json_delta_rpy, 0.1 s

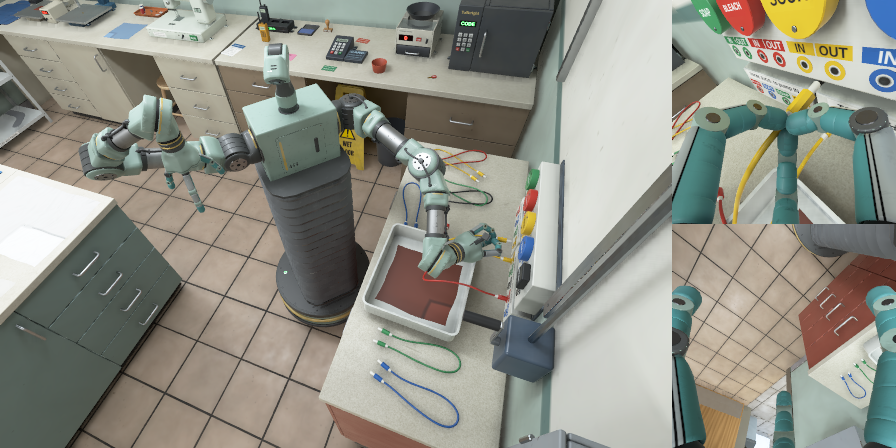R 218 -345 440, 0 0 -100, 57 82 0, 142, tips 0 -82 147, 71 41 147, -71 41 147. L 625 403 215, -6 97 -24, 98 10 17, 2, tips 0 11 131, 8 -1 135, -8 -1 134. Base. Camera 1023 -222 1132, -58 19 -79, 41 91 -8

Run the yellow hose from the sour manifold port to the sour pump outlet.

{"left": {"position": {"x": 1.5, "y": 1.5, "z": -0.6}, "grip": 0.00}}
